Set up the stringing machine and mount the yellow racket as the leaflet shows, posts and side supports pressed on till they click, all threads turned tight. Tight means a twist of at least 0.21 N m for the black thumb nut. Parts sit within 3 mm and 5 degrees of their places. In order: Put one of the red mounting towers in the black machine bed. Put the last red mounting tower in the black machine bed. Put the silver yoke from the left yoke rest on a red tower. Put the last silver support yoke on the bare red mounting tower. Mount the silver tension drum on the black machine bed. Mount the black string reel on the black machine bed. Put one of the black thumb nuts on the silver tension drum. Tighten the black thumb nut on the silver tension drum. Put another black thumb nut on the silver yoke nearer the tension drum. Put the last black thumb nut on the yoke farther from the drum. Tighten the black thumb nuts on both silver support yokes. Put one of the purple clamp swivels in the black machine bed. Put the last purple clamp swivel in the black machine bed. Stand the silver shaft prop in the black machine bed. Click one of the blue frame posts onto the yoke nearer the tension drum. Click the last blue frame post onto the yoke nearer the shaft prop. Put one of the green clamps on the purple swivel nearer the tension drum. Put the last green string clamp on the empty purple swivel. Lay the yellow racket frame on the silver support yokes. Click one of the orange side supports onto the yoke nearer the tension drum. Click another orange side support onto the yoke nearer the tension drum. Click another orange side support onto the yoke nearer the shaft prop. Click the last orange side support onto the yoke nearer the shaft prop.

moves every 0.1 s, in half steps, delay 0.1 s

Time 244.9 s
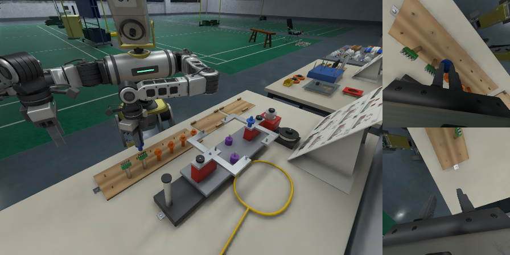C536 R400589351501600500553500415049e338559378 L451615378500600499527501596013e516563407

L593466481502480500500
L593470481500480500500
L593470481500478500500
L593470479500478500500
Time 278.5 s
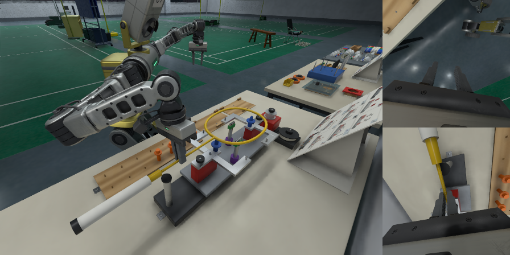C536 R493594334512598488433517573006e420569342 L511584535500600501401500510040e472551591

R500508500
R498510500502502498500
R498510500
R500508500500500500500
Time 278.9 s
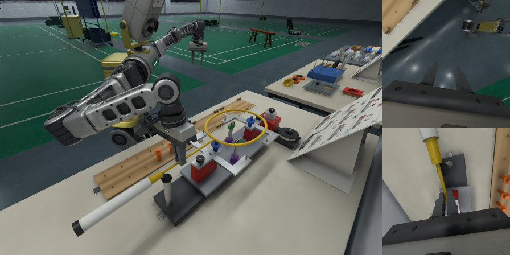C536 R493596334513598488434517573006e419569342 L511584536500600501401500510040e472551591

R502508500
R502508500
R500508500
R500508500
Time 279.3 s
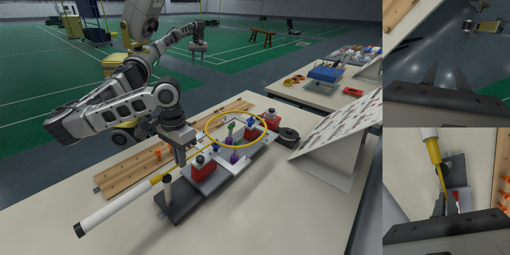C536 R493599334513598488434517573006e418569342 L511584536500600501401500510040e472551591

R500508500
R498510500
R498510500
R500508500
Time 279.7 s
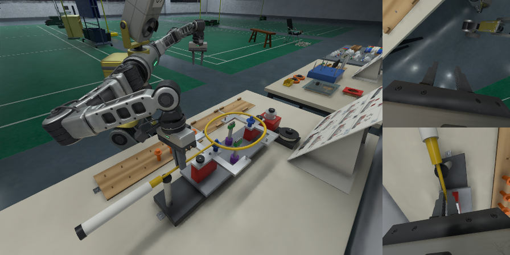C536 R493601334513598488434517573006e417570343 L511584536500600501401500510040e472551591

R500508500
R500506500
hold
R500502500
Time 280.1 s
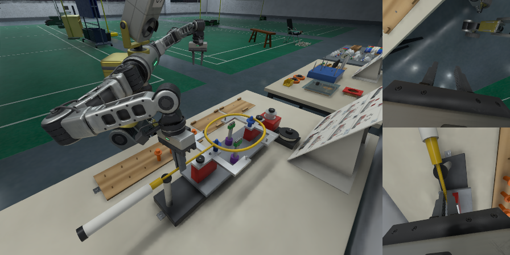C536 R493602334513598488434517573006e417569343 L511584536500600501401500510040e472551591

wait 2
R500502500500500500536
hold
R500502500
hold
R500486502500498500500
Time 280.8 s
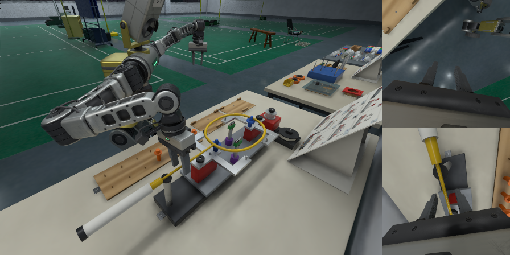C536 R493602334513598488434517573042e417570343 L511584536500600501401500510040e472551591

R500460504500492500500
R503454528502482502500
R509470566502468504500
R515494591502458506500e526500493
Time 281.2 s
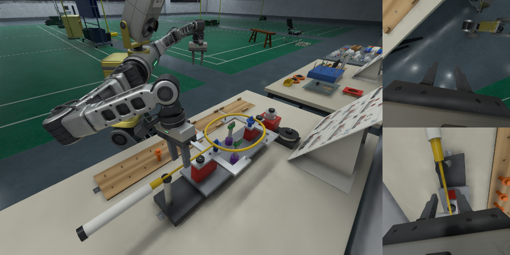C536 R493596337513599490429517568042e419569342 L511584535500600501401500510040e472551591

R515512601502456506500
R513522601504456506500
R513526601504456506500
R513526601502456506500
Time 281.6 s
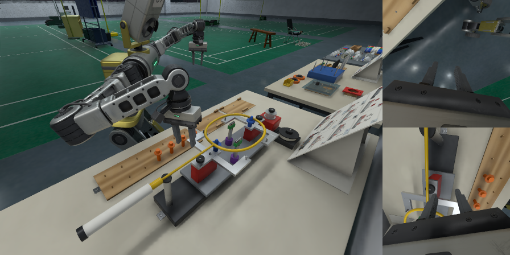C536 R497598361511599496408512538042e428566340 L511584535500600501401500510040e472551591

R513526599502456506500
R513524599502454506500
R513524599500454506500
R513526599500456506500
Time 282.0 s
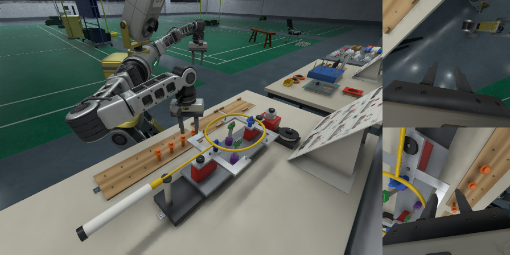C536 R500603383507600500400507504042e444562339 L511584535500600501401500510040e472551591

R513526599500456506500e599474517
R513530595500456506500e601472525
R513536589500458504500
R510544570500464504500
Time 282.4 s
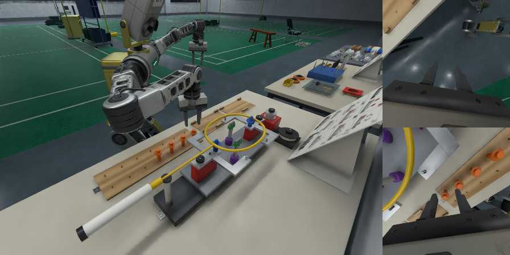C536 R502609403502600501403503474042e461558342 L511583535500600501401500510040e472550591

R506550540500474502500
R503540516500484500500
R502518504
hold
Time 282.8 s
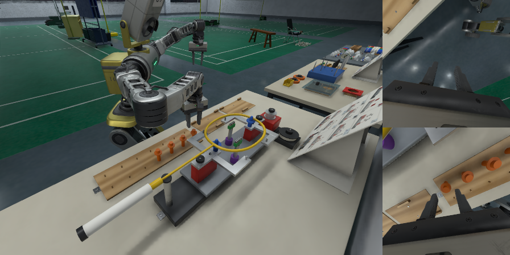C536 R504619413500600500411500454042e474559348 L511584535500600501401500510040e472550592

hold
R500522500
R500542500500500502500
R500540500
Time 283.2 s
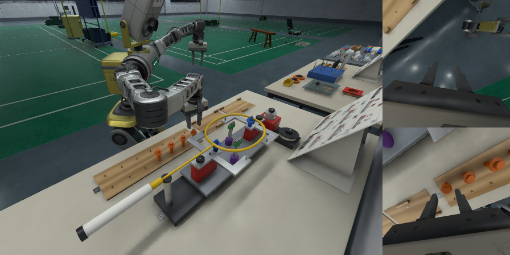C536 R504622413500600500411500454042e474561348 L511584536500600501401500510040e472550592

R500528500
R500516500
hold
hold
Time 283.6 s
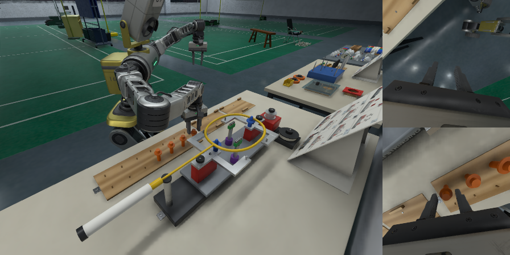C536 R504628413499600500411500454042e475562348 L511584536500600501401500510040e472550592

hold
R500500500500500500460
R500500500500500500460
R500500500500500500462
hold
